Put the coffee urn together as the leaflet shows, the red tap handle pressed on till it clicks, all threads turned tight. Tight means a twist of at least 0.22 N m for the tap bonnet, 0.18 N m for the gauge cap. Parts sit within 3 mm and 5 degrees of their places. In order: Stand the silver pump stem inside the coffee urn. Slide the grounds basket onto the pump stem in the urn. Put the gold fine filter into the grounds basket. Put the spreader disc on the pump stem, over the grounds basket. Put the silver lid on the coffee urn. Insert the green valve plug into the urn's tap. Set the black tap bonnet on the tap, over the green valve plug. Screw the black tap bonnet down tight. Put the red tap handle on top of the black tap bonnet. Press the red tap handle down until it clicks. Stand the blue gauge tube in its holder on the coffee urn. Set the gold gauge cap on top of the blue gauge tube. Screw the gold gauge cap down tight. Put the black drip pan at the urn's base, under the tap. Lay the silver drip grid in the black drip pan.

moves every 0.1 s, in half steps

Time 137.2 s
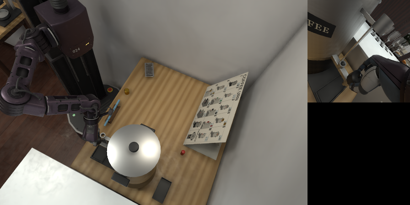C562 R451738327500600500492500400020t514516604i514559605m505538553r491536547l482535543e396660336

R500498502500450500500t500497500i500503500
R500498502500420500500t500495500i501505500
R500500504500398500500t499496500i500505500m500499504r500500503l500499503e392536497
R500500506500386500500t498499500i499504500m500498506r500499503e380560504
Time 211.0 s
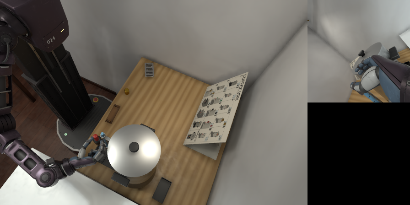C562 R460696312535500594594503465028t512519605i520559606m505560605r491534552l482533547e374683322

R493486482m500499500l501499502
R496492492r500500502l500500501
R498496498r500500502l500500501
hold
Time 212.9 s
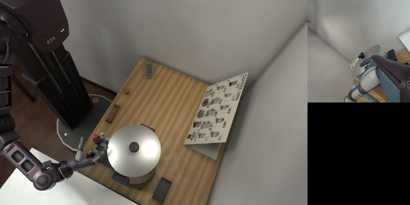C562 R459695310535500594594503465056t512492604i513584605m505537563r492533555l482533550e374682321

R487496541488494499500t500512501i500491501
R476496570478490497500t500509500i500495500e446492507
R470498592470486496500i500496500e434486508
R468508604468482494500t500503499i500497500
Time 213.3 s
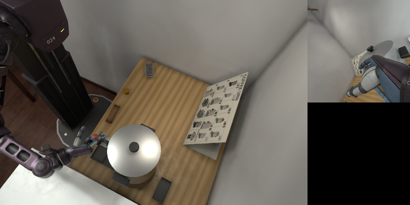C562 R453695324527515595596495473040t512504605i513576605m505537563r492533555l482533550e365681322

R471522606466482494500t500497499i500494500m500500499
R476540604466482494500t500500499i500499500
R482552597466484496500t500503500i500496500
R490560597466482496500t501512500i501489500m500500498r500500498l500500498
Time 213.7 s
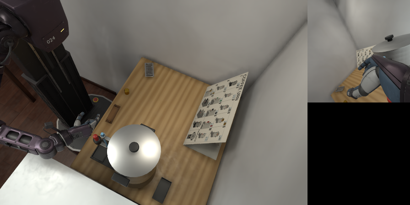C562 R448704344517537591598487487036t513505605i513571605m505537562r492533555l482533550e357681326

R496564596464482496500t500501500i500501500m500500501r499500500l501500500
R500562594464482494500m500500501r500500501l500500501
R502562594464482494500l500500501
R502562594464482494500i500503500
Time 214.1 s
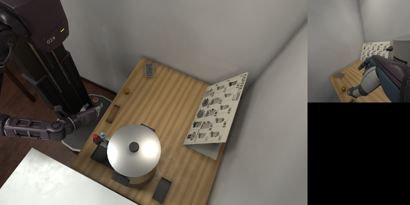C562 R447716361509555583598482501037t513506605i513573606m505537562r492533556l482533550e357685330

R506564594464482496500
R514564589464482496500
R521564587464484494500
R527564582464484494500
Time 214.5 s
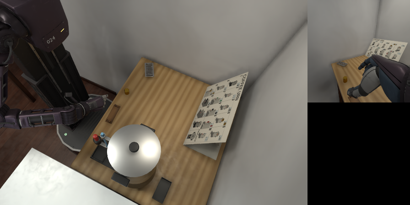C562 R450731381502576565596481520038t513505605i513574606m505537562r492533556l482533550e362691335

R531564580464484494500
R533564578462482496500
R535564578462482494500
R541566578462482494500
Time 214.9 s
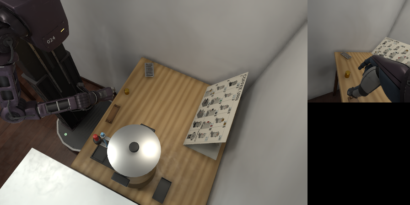C562 R456745396498590544592484536038t513505605i513574606m505537562r492533556l482533550e373700345

R547566573464484494500
R554564569464484494500
R558564566464482494500
R560564566464482494500
